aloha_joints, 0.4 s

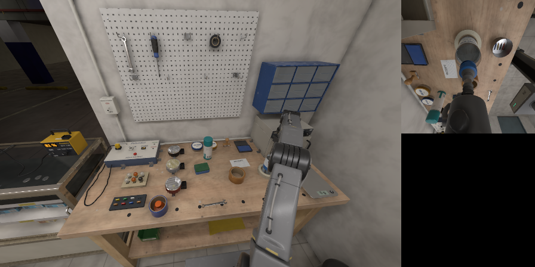R joints 33 50 -5 47 4 83 -142, 570 -365 214, 0 1 -100, -97 -26 0, 0. Torso joints 529. Base. Camera 28 142 723, 82 -9 -56, -11 -99 0
[0.584, 0.876, -0.090, 0.825, 0.074, 1.445, -2.481, 0.00, 0.529, 0.000, 0.000, 0.000]

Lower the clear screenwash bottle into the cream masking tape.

[0.584, 0.875, -0.088, 0.853, 0.073, 1.418, -2.482, 0.00, 0.529, 0.000, 0.000, 0.000]
